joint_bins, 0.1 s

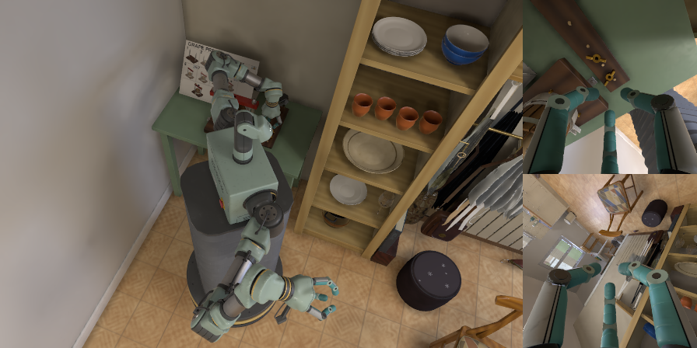R joints 97 140 -26 120 155 -115 -48, 86 -540 622, 78 -27 -56, 26 96 -11, 30, tips 0 -23 147, 20 11 147, -20 11 147. L joints 68 84 -94 116 -127 80 -36, 327 456 138, 0 -1 -100, 67 -74 0, 37, tips 0 27 147, 23 -13 146, -23 -13 147. Torso joints 449. Base. Camera -256 -749 1713, 23 50 -84, 94 -34 6

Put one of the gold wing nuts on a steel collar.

128 128 128 128 128 128 128 54 128 128 128 128 128 128 128 128 128 127 125 122 124 128 120 131 66 128 128 128 128 128 128 128 128 128 128 128 128 128
